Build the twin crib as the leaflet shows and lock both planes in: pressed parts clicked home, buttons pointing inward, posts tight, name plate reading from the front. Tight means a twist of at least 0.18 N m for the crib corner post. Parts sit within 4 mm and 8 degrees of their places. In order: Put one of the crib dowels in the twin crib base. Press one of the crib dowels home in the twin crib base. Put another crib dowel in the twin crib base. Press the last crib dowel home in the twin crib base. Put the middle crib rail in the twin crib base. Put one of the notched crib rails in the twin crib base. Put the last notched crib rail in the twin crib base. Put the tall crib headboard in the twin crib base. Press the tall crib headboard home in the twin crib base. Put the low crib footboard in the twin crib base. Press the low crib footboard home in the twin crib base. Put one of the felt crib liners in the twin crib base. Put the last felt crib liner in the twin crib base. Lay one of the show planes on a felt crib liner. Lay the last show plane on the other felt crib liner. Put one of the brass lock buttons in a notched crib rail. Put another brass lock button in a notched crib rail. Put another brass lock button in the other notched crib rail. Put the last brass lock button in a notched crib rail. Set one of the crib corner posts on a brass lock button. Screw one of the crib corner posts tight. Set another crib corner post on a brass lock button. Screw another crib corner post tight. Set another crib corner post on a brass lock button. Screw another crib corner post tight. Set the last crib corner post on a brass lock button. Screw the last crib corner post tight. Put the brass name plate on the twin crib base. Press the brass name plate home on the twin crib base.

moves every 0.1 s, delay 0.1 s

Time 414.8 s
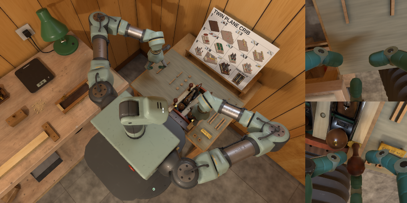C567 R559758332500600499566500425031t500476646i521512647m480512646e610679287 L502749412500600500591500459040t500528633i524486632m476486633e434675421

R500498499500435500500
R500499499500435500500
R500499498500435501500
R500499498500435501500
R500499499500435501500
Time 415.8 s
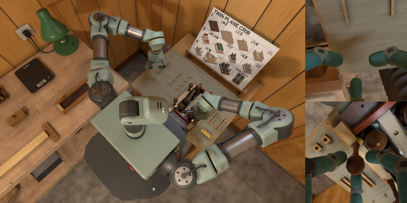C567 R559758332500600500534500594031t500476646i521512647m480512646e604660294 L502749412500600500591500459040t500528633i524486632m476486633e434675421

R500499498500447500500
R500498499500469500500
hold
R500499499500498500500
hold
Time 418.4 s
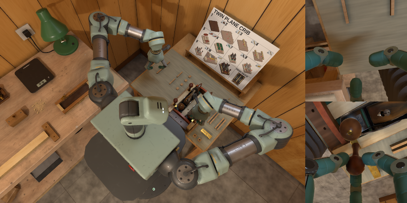C567 R559758331499600500595501470021t500480646i516509646m484509646e609675288 L502749412500600500591500459040t500528633i524486632m476486633e434675421

R500498500500566500500
R500498499500566500500
R500498499500565500500t500507497i493494496
R500498499500565499500e500518497
R500498499500565499500m508495496
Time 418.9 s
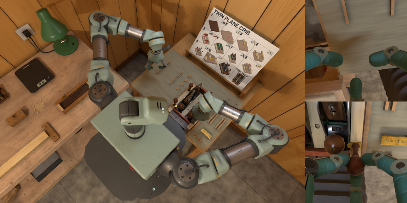C567 R559758331500600500523500403021t500481646i515509646m483509646e610685285 L502749412500600500591500459040t500528633i524486632m476486633e434675421

R500499500500565499500
R500498500500565500500
R501498499500565500500
R501498499500566500500m507493496
R501498499500566499500
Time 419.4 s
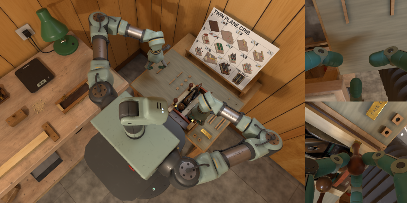C567 R559758331500600500428500431021t500481645i516509646m484510646e610695283 L502749412500600500591500459040t500528633i524486632m476486633e434675421

R501499499500565499500
R501498499500565499500
R501498499500565500500
R501498499500565500500
R500499499500553500500
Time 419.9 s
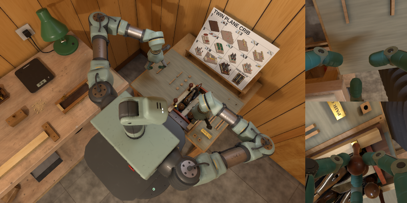C567 R559758332500600500404500527021t500481645i517509646m484510646e608705281 L502749412500600500591500459040t500528633i524486632m476486633e434675421

R500499498500531500500i490494495m506492496
R500498498
hold
hold
Rt500503499i495497498m503497499
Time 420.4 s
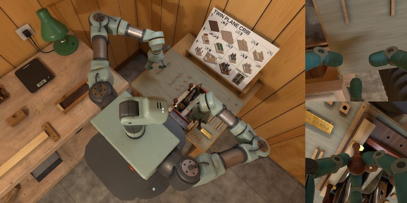C567 R559758332499600500427500569021t500481645i517509646m484509646e606711281 L502749412500600500591500459040t500528633i524486632m476486633e434675421

Rt500501500i499500500m500501500
Rt500498500i501501500m499501500
Rt500497500i502501500m498501500
hold
Rt500499500
hold
Ri501501500m499501500
R500499499500488500500t500499500m498501500
R500499499500466500500t500498501
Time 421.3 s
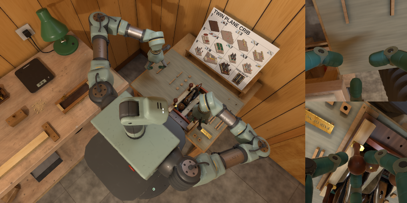C567 R559758331500600500427500568027t500478646i520510647m482510646e606710281 L502749412500600500591500459040t500528633i524486632m476486633e434675421

R500499499500446500500i501501500
R499499499500437500500
R499499499501435500500m499501501
R500499499501435500500
R500499498500435500500
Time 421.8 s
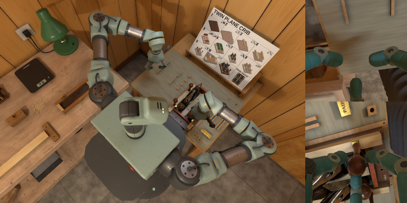C567 R559758332500600500401500488031t500477647i521512647m480512646e608702282 L502749412500600500591500459040t500528633i524486632m476486633e434675421

R500498498500435500500
R500498499500435501500
R500498499500435501500
R500499499500435500500
R499499499501435500500
